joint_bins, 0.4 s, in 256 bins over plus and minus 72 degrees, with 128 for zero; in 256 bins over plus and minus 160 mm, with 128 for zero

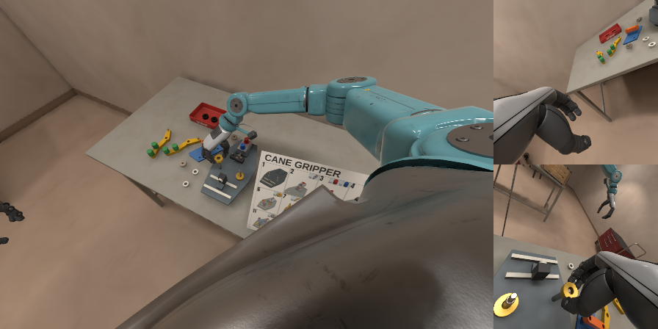R joints 63 41 -83 80 100 -48 -55, 481 -161 876, 0 0 -100, 18 98 0, 25, tips 16 24 124, 24 65 126, 7 64 125. L joints 53 63 -58 77 88 -46 -24, 538 415 942, 0 0 -100, -89 46 0, 40, tips 15 -20 124, 24 -74 125, 6 -74 125. Torso joints 383. Base. Head -34 57. Camera 102 -39 1425, 45 -30 -84, -55 -83 0

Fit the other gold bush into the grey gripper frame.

123 124 129 120 129 130 121 28 128 128 128 128 128 128 128 128 128 128 128 128 128 128 128 128 104 128 128 128 128 128 128 128 128 128 128 128 128 128 128 128
